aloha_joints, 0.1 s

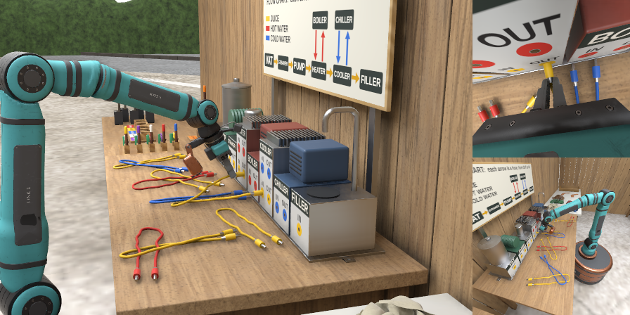R joints -19 0 110 -13 47 -150, 703 185 59, 42 -3 -91, -6 -100 0, 8. Base. Camera 173 -1426 536, 31 92 -24, 95 -32 -1
[-0.335, 0.004, 1.927, -0.228, 0.813, -2.620, 0.07, 0.000, 0.000, 0.000]

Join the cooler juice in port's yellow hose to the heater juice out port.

[-0.336, 0.005, 1.927, -0.229, 0.814, -2.618, 0.23, 0.000, 0.000, 0.000]
